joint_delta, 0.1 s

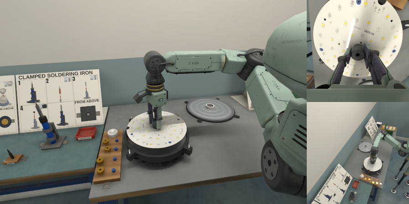R joints 24 109 -78 113 -68 93 -16, 572 251 120, 0 0 -100, 95 30 0, 35. Torso joints 589. Base. Camera 51 324 493, 88 -11 -47, -14 -99 -4

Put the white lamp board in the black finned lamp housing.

R501492488511487485512489 B500500500
